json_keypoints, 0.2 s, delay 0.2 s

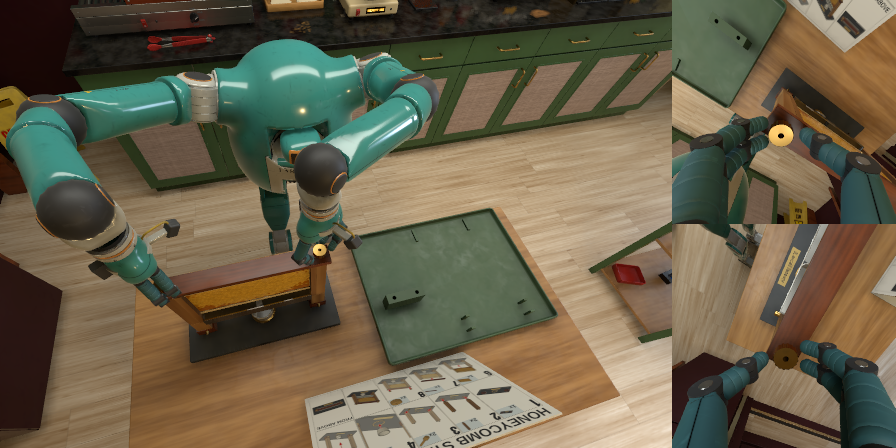R 505 -328 1172, -1 1 -100, 87 49 0, 34, tips 0 -26 145, 12 25 147, -12 25 146. L 506 -34 1171, 1 0 -100, 55 -84 0, 33, tips 0 26 145, 12 -25 147, -12 -24 146. Base. Camera 789 -107 1742, -50 18 -85, 25 97 6
{"right": {"points": [505.6, -329.3, 1291.8, 481.3, -341.5, 1171.8, 528.2, -315.0, 1171.8], "thumb": [0.0, -25.7, 145.4], "index": [11.5, 25.4, 146.7], "middle": [-11.5, 25.1, 146.3]}, "left": {"points": [504.9, -34.0, 1290.5, 520.4, -56.4, 1170.7, 491.2, -11.8, 1170.4], "thumb": [0.0, 25.6, 145.0], "index": [11.5, -25.1, 146.5], "middle": [-11.5, -24.5, 146.2]}, "base": [0.0, 0.0, 0.000]}

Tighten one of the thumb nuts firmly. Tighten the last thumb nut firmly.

{"right": {"points": [506.7, -329.4, 1292.0, 501.9, -355.1, 1171.8, 509.9, -301.9, 1172.2], "thumb": [0.0, -26.2, 145.4], "index": [11.5, 25.2, 146.7], "middle": [-11.5, 25.2, 146.2]}, "left": {"points": [506.0, -31.4, 1290.5, 533.4, -34.4, 1170.7, 480.0, -29.4, 1170.3], "thumb": [0.0, 25.7, 144.9], "index": [11.5, -25.4, 147.0], "middle": [-11.5, -25.1, 146.1]}, "base": [0.1, -0.2, 0.000]}
